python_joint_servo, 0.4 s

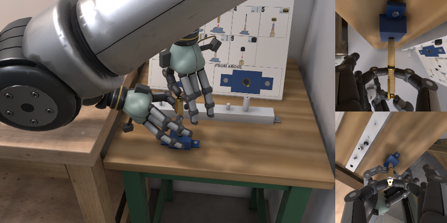R joints 9 118 -14 131 -66 20 -81, 339 -438 969, 1 5 -100, -86 -52 -3, 7, tips 0 -15 129, 23 78 145, 0 10 131, -23 78 145. L joints 69 -13 -101 82 -11 -9 -24, 340 -440 915, -6 -93 -37, 99 -10 9, 9, tips 0 14 128, 23 -77 145, 0 -12 131, -23 -77 145. Torso joints 691. Base. Camera -276 -383 1405, 79 -3 -61, -6 -100 -4
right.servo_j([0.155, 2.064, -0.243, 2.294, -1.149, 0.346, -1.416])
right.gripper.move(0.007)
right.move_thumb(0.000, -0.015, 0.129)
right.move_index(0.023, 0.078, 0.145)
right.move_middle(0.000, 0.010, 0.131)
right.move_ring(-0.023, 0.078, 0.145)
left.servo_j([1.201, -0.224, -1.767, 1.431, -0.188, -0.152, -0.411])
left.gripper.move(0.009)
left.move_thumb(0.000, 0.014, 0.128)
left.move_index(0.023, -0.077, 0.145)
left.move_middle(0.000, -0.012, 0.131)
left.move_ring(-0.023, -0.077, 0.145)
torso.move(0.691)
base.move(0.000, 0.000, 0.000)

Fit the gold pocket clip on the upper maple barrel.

right.servo_j([0.149, 2.051, -0.255, 2.288, -1.142, 0.333, -1.414])
right.gripper.move(0.000)
right.move_thumb(0.000, -0.009, 0.125)
right.move_middle(0.000, -0.001, 0.124)
left.servo_j([1.203, -0.223, -1.768, 1.431, -0.188, -0.153, -0.414])
left.gripper.move(0.000)
left.move_thumb(0.000, 0.000, 0.121)
left.move_index(0.023, -0.078, 0.145)
left.move_middle(0.000, 0.017, 0.104)
left.move_ring(-0.023, -0.078, 0.145)
